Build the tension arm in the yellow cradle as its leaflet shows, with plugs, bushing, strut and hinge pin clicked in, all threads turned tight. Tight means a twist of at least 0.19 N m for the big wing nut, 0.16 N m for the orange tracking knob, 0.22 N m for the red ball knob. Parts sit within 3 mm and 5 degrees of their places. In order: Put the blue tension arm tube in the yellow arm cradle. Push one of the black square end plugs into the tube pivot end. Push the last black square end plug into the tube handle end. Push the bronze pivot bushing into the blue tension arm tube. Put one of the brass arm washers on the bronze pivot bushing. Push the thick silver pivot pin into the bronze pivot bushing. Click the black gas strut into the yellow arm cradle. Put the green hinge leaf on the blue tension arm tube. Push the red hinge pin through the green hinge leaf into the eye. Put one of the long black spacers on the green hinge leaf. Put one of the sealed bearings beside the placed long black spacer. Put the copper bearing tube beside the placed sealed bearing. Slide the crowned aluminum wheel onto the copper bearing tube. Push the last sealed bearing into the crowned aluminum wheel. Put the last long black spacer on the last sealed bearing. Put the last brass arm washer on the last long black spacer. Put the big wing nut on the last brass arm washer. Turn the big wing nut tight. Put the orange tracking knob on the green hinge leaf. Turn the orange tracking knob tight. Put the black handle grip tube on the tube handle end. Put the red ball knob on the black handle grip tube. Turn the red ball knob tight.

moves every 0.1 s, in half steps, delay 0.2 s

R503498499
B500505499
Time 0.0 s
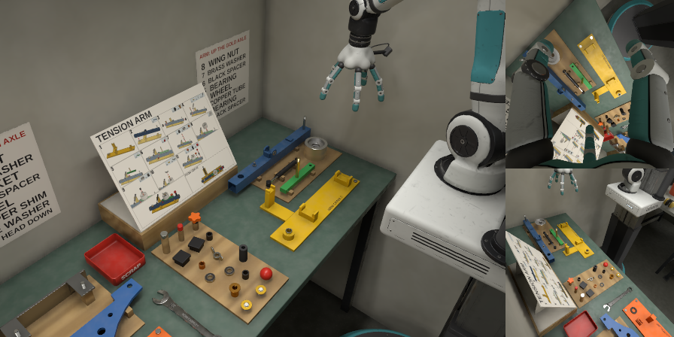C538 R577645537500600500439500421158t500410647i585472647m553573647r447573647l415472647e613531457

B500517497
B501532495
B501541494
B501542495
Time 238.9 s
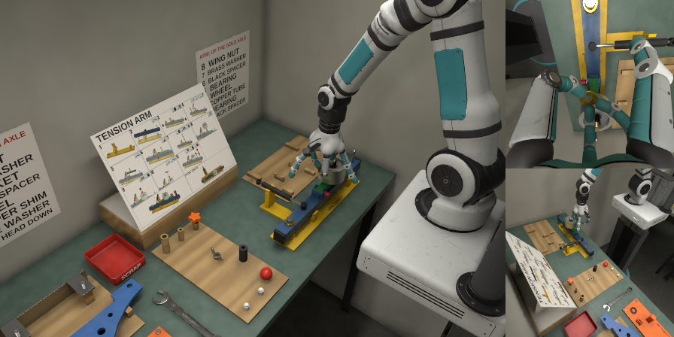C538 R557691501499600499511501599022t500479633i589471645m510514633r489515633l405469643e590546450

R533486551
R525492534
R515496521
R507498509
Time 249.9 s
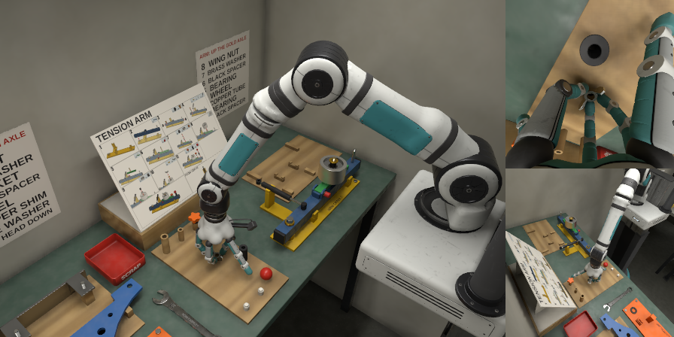C538 R479731453500600500417500444021t500484647i610464631m512516647r489516647l388464630e535584438

Rt500513491i498501501m493491493r507490493l503501502
Rt500517490i495501504m491488492r509487492l506502505
Ri494502504l506502505
Rt500515491i496501503l506502505
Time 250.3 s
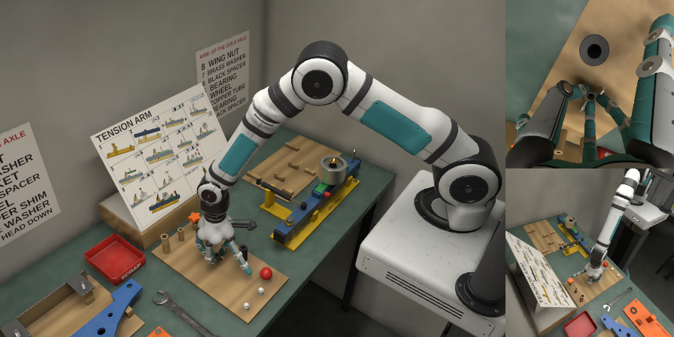C538 R479731453500600500417500444018t500486646i609465633m511515646r490515646l390464631e535584438

Ri498501502l506502505
Rl506502504
R502496501m490489492l506502504
R506482502
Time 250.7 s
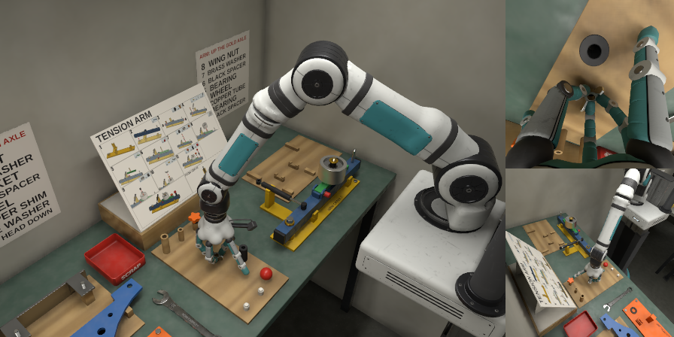C538 R479731453500600500417500444017t500487646i600468640m511514646r490515646l397467637e535584438

R510464506500498500500i499500500l505501503
R527448518500496500500
R545440532500496500500i498501501l503501502
R560440543500494500500i495502503l502501501
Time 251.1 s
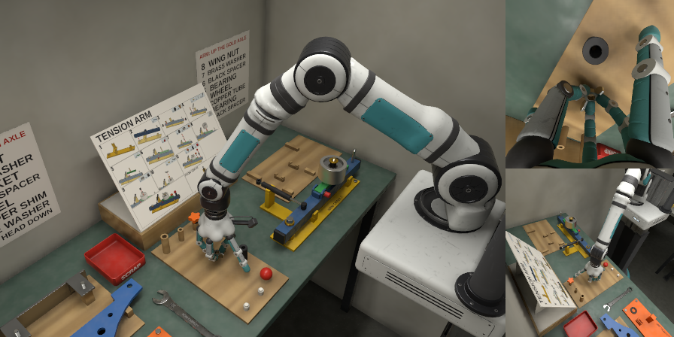C538 R480728453500600500417500444017t500487646i600468640m511514646r490515646l403468641e536581438

R568444550500492500500
R574452555500492500500i495501503
R580460557501490498500t500514492i496501502l501500500
R580464557501490498500l502501501
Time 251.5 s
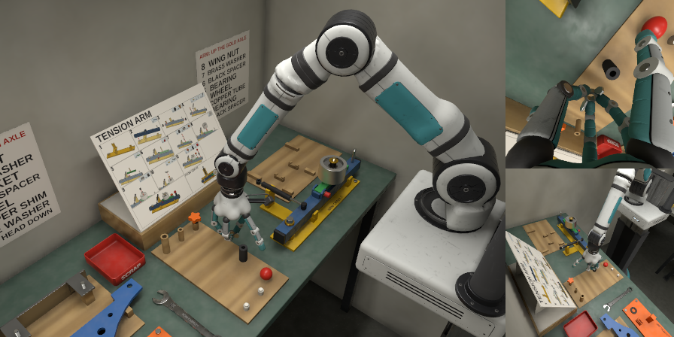C538 R492715462500600500420500440017t500487646i596469642m511514646r490515646l407470644e547569442

R580464557500490500500
R582464558500492500500i498501501l503501501
R582464558501492498500
R579464559501490498500
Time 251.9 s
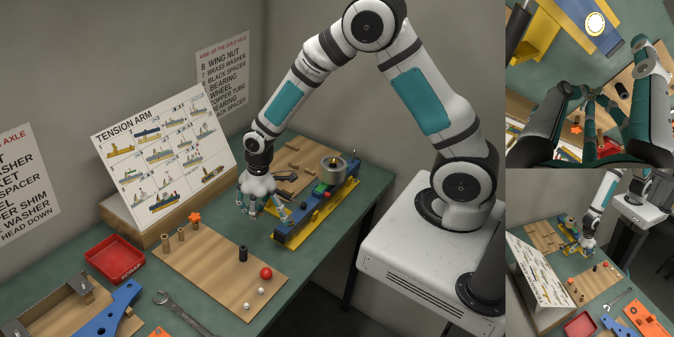C538 R509707475499600500425499434017t500487646i592470644m511514646r490514646l408470644e559560447

R579466559501490498500
R582466558501490498500
R582464558501490498500
R581464560500492500500
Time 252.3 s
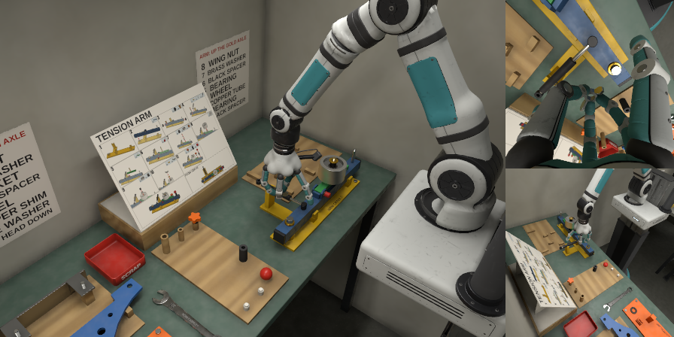C538 R526699488500600500430499429017t500487646i591471645m511514646r490514646l411471645e572553450

R579464559500492500500i499500500m490490493r509488492
R580464557501490498500
R580466557501490498500
R576468556501492498500
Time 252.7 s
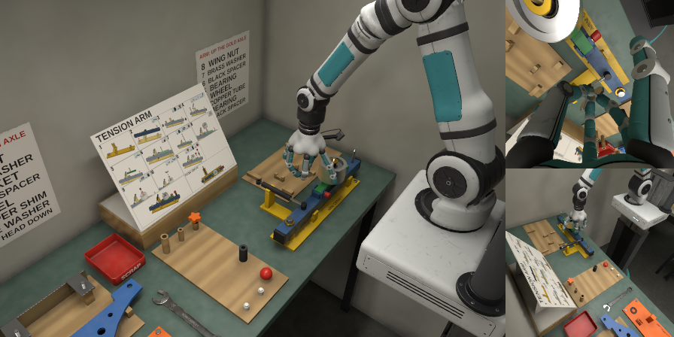C538 R544692501499600499435499424017t500487646i590471645m511514646r490514646l411471645e584549452

R570470551501492498500
R558472542501494498500
R547478533501496498500
R534486523501496498500
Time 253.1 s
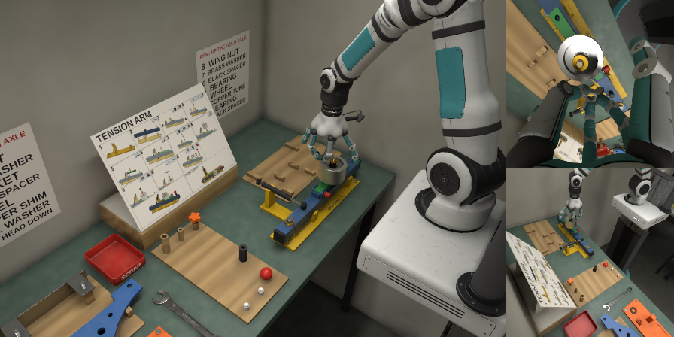C538 R560685513499600499440499420017t500487646i589471645m511514646r490514646l411471645e592547452

R521492513
R510496506
hold
hold
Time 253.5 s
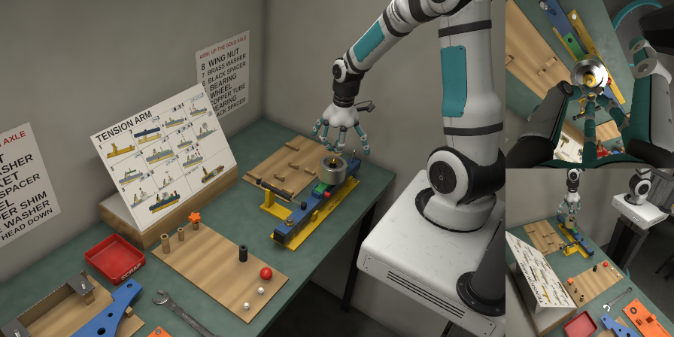C538 R568682519500600500443500418017t500487646i589471645m511514646r490514646l411471645e596546453

hold
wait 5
R502498496
hold
hold
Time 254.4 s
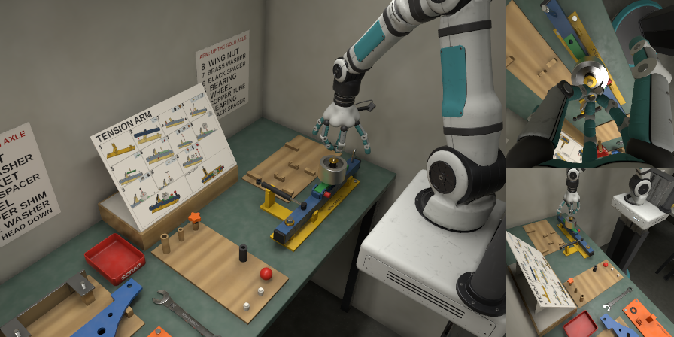C538 R568682519500600500442500418017t500487646i589471645m511514646r490514646l411471645e596547453

hold
R502516501
R502530501m489490493r509488491
R502534501
R502528501
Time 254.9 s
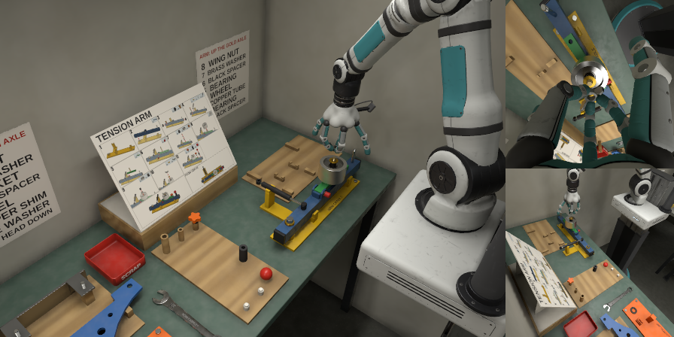C538 R568683519500600500442500418017t500487646i589471645m511514646r490514646l411471645e595547454

R502520501
R503512499502502501500
R503506499502520501500
R503502497499542502500
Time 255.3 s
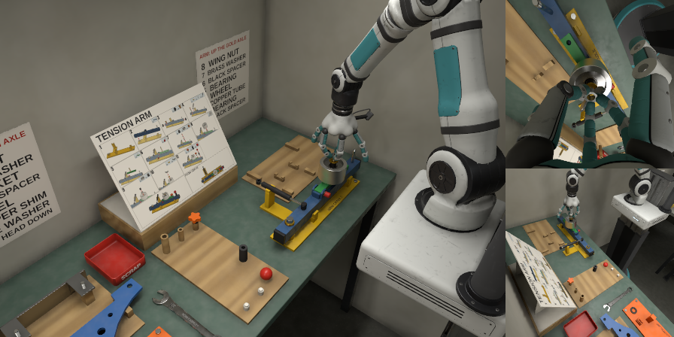C538 R568690519500600500442500418017t500487646i589471645m511515646r490514646l411471645e593549458

R503502497499568502500
R503500497500588500500
R504500495500598500500
R502502494500600500500
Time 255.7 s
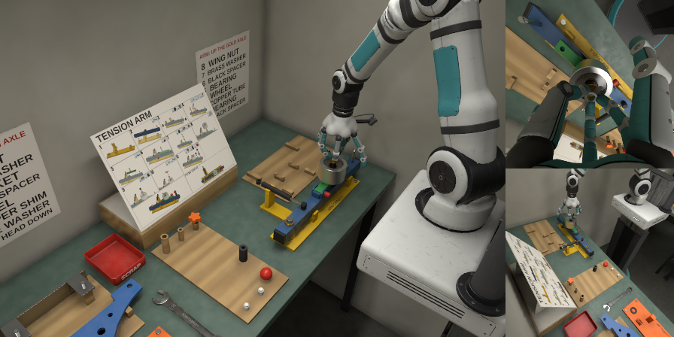C538 R568690519500600500420500439016t500487646i589471645m511514646r491514645l411471645e594550459

R502502494500598500500
R502500494500598500500
R502500494497598501500
R502502494497598501500
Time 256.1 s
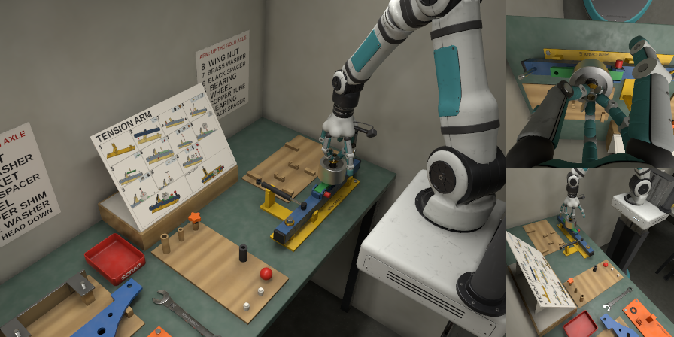C538 R569690519500600500400500509016t500487646i589471645m511514646r491514646l411471645e594549458

R500502494500598500500
R500500494500596500500
R500500494500596500500
R500502496500594500500
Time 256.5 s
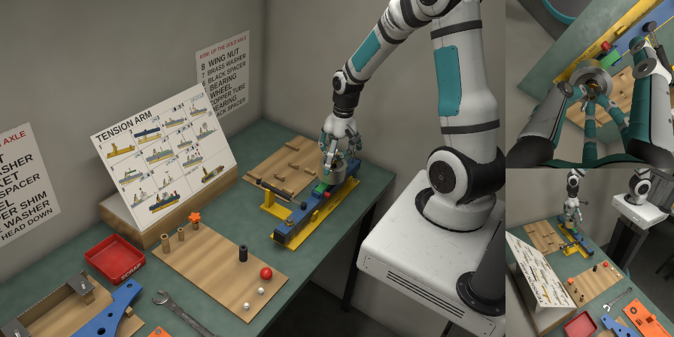C538 R569690519500600500434500575016t500487646i589471645m511514646r490514646l411471645e594549458

R500502496500576500500
R500500496499554502500
R502500496499530502500
Rt501513492m489490491r508487492
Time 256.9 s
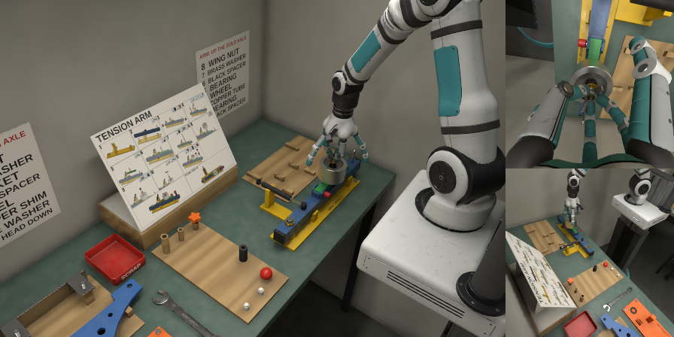C538 R568691518500600500495500600016t500487646i589471645m511514646r490515646l411471645e593549458

hold
hold
Rt500507497m494494497r504493497
Rt500500501m500500501r501500500
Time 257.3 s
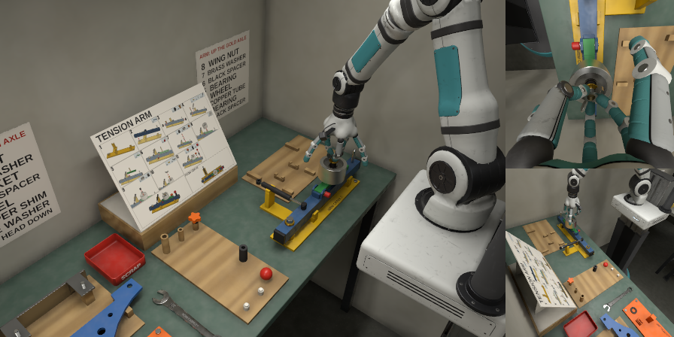C538 R568691518499600500509500600017t500487646i589471645m511515646r490515646l411471645e594549458

Rt500499500r500501500
Rm500500499
Rt500499499m500500499r499500499
Rm500501499r499500499
R501500498t500494500i502500499m502504500r497503500l498500499
Rt500489500i512496493m505507500r493507500l488496494
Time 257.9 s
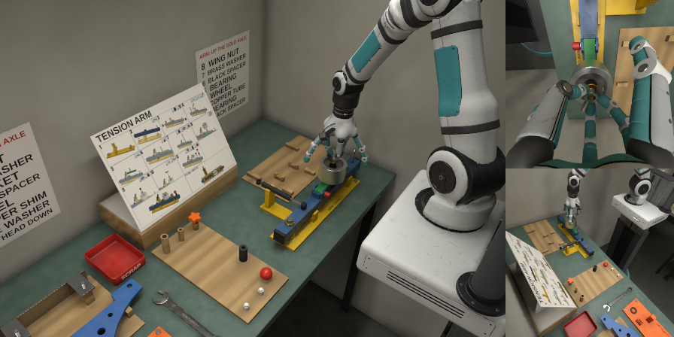C538 R568691518499600500508500600021t500486646i589471645m512516647r489517646l411471645e594549458

Rt500486500i516495491m507510500r490511500l487496492
Rt500487500i515495490m507509500r492510500l487496492
Rt500490501i512496491m505507501r495507501l489496491
Ri504498496r498503501l490496492
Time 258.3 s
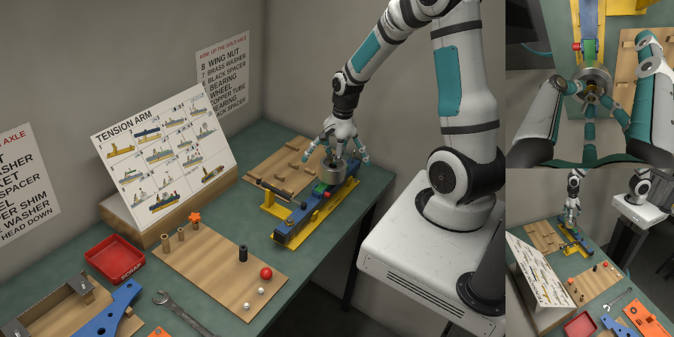C538 R568691518499600500508500600038t500475646i600468640m516523646r483523646l401468640e593549458

Rt500497500i504499497m501501500r500500501
Ri504499496l496499496
Rr501499500
Rl499500499
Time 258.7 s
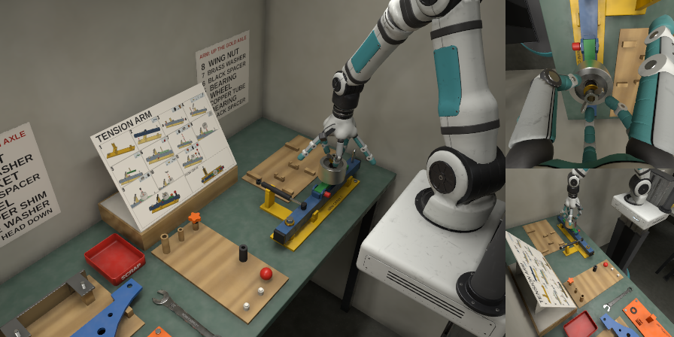C538 R568691518499600500508500600055t500465647i609464633m521529647r479529647l389464631e593549458

Rl498499498
hold
R502498501l496499496
R502496505
R502494510
